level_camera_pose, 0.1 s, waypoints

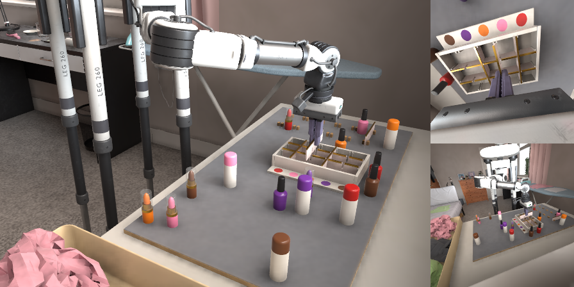R 261 449 967, 5 99 9, -85 0 52, 2. Base. Camera 540, 0 43 90, 100 0 0
R565612492505599509415500552002 B500500500

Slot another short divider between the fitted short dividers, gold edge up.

R565613492504600508414500552000 B500501500
